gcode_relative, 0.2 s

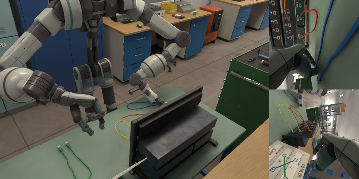R 671 -400 1126, 77 3 -64, 0 100 5, 13, tips 21 35 153, 23 81 155, 9 54 93. L 410 263 776, 29 75 -59, -94 33 -5, 1, tips 21 -43 154, 24 -75 156, 9 -54 93. Base. Camera 1205 -675 1710, -63 54 -57, 63 78 4

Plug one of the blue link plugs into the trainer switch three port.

T1 G91 G1 X0.0 Y0.0 Z0.0 A0.0 B0.0 C0.0 S12.5
T2 G91 G1 X0.0 Y0.0 Z0.0 A0.0 B0.0 C0.0 S0.0
T2 M100 (thumb) 0.3 -2.1 -1.7
T2 M100 (index) 0.1 2.2 -1.5
T2 M100 (middle) 0.0 0.0 -1.1
